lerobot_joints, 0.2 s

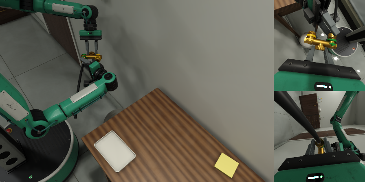R joints 5 12 1 89 101 -99 1, 475 -145 123, -12 99 -3, -6 3 100, 30. L joints 58 7 -71 73 -96 83 -69, 548 -112 124, -33 -39 -86, -79 62 3, 33. Torso joints 706. Camera 183 -947 891, 39 48 -78, 77 -63 0
{"right_j1.pos": 5.4, "right_j2.pos": 12.4, "right_j3.pos": 1.5, "right_j4.pos": 89.3, "right_j5.pos": 101.0, "right_j6.pos": -98.7, "right_j7.pos": 1.1, "right_grip.pos": 28, "left_j1.pos": 57.6, "left_j2.pos": 6.9, "left_j3.pos": -70.6, "left_j4.pos": 72.9, "left_j5.pos": -96.1, "left_j6.pos": 83.1, "left_j7.pos": -69.2, "left_grip.pos": 30, "t1.pos": 705.8}

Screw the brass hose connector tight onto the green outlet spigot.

{"right_j1.pos": 5.3, "right_j2.pos": 11.7, "right_j3.pos": 1.2, "right_j4.pos": 85.1, "right_j5.pos": 107.8, "right_j6.pos": -98.6, "right_j7.pos": 6.4, "right_grip.pos": 16, "left_j1.pos": 57.5, "left_j2.pos": 7.0, "left_j3.pos": -70.4, "left_j4.pos": 72.9, "left_j5.pos": -95.9, "left_j6.pos": 83.0, "left_j7.pos": -69.1, "left_grip.pos": 16, "t1.pos": 706.0}
